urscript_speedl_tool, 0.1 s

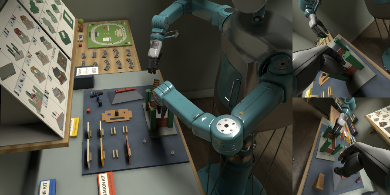R 38 752 1241, -2 100 -4, -37 -5 -93, 25, tips 15 27 124, 21 67 125, 4 67 125. L 64 811 985, -2 100 6, 11 6 -99, 9, tips 16 -35 125, 21 -60 125, 5 -59 126. Base. Camera 915, 0 60 80, 100 1 0

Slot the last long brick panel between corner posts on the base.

speedl(in_tool([0.000, 0.000, 0.000, 0.00, 0.00, 0.00]), a=5) # right
rq_move(189) # right
set_thumb([0.000, 0.000, 0.000]) # right
set_index([0.000, 0.000, 0.000]) # right
set_middle([0.000, 0.000, 0.000]) # right
speedl(in_tool([-0.050, 0.028, -0.199, -0.01, -0.02, -0.49]), a=5) # left
rq_move(209) # left
set_thumb([0.000, 0.000, 0.000]) # left
set_index([0.000, 0.000, 0.000]) # left
set_middle([0.000, 0.000, 0.000]) # left
set_base([0.000, 0.000, 0.00])
